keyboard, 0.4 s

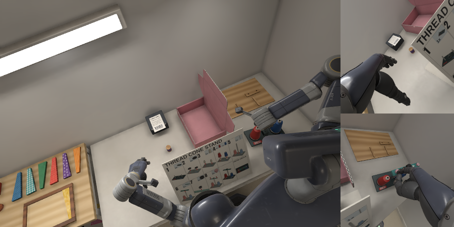R 267 905 476, -7 99 -11, 57 13 81, 0, tips 33 78 94, 29 112 121, 5 40 64, -10 37 59, -22 37 55. L -281 933 293, 0 100 0, -1 0 -100, 96, tips 15 12 123, 21 -106 124, 4 -106 125, -13 -107 122, -28 -104 102. Base. Camera 1151, -15 82 55, 98 18 0

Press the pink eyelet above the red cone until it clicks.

R> a2 f11 s5 index 1 1 -1
